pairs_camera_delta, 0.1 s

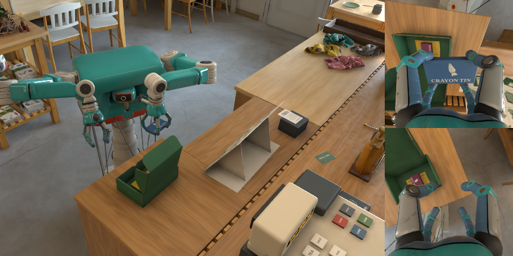R -372 53 1365, 18 96 21, -93 10 36, 63, tips 0 -38 123, 38 0 123, 0 38 123, -38 0 123. L -153 -8 1472, -5 77 63, -19 -63 75, 79, tips 0 49 123, 46 0 123, 0 -44 123, -43 0 123. Base. Camera 1973, 5 -78 -63

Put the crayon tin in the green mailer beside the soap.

R: position x=+1 y=+0 z=+0 grip=+1 thumb thumb_x=+0 thumb_y=+0 thumb_z=+0 index index_x=+0 index_y=+0 index_z=+0 middle middle_x=+0 middle_y=+1 middle_z=+0 ring ring_x=+0 ring_y=+0 ring_z=+0 | L: position x=-41 y=+57 z=+4 rotation rx=-0.2 ry=+1.2 rz=+0.9 grip=-15 thumb thumb_x=+0 thumb_y=-4 thumb_z=+0 index index_x=-13 index_y=+0 index_z=-1 middle middle_x=+1 middle_y=+11 middle_z=-2 ring ring_x=+8 ring_y=+0 ring_z=-1 | base forward=+0 left=+0 turn_left=+0.0
